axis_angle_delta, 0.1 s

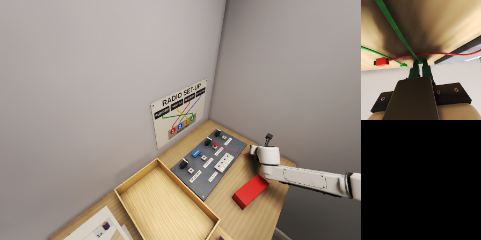R 565 -548 19, 30 -66 -69, 91 42 0, 12. Base. Head -45 38. Camera 504 134 654, 56 -55 -61, -70 -71 0

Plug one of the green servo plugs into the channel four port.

position: 0.3 0.7 2.5; rotation: 0.61 -0.38 -0.69 4.7; gripper: 0.0
base: 0.0 0.0 0.0
head: 0.1 0.1
